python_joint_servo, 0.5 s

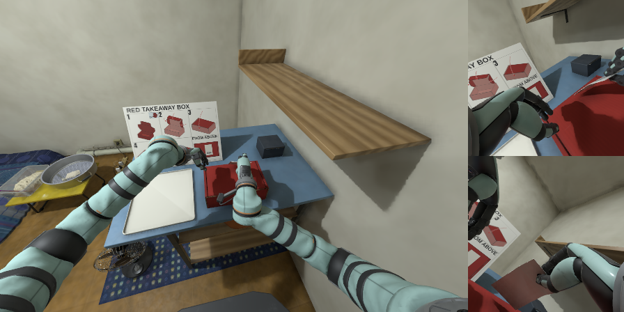R joints 27 22 -40 115 -28 -83 94, 542 -128 975, 81 -13 -57, 55 -17 82, 0, tips 12 34 104, 16 42 105, 4 43 104. L joints 56 27 -37 92 66 -81 76, 569 7 948, -7 -42 -90, -99 17 0, 15, tips 13 -25 104, 18 -53 105, 4 -53 105. Torso joints 254. Base. Head -11 36. Camera 139 -16 1387, 72 -15 -68, -19 -98 2
right.servo_j([0.469, 0.378, -0.693, 2.005, -0.488, -1.449, 1.644])
right.gripper.move(0.000)
right.move_thumb(0.012, 0.034, 0.104)
right.move_index(0.016, 0.042, 0.105)
right.move_middle(0.004, 0.043, 0.104)
left.servo_j([0.981, 0.478, -0.647, 1.604, 1.157, -1.414, 1.327])
left.gripper.move(0.015)
left.move_thumb(0.013, -0.025, 0.104)
left.move_index(0.018, -0.053, 0.105)
left.move_middle(0.004, -0.053, 0.105)
torso.move(0.254)
base.move(0.000, 0.000, 0.000)
head.move(-0.188, 0.630)

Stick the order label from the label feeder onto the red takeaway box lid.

right.servo_j([0.459, 0.361, -0.707, 2.011, -0.506, -1.460, 1.643])
right.move_thumb(0.014, 0.043, 0.100)
right.move_index(0.017, 0.034, 0.102)
right.move_middle(0.004, 0.040, 0.103)
left.move_index(0.017, -0.052, 0.105)
left.move_middle(0.004, -0.052, 0.105)
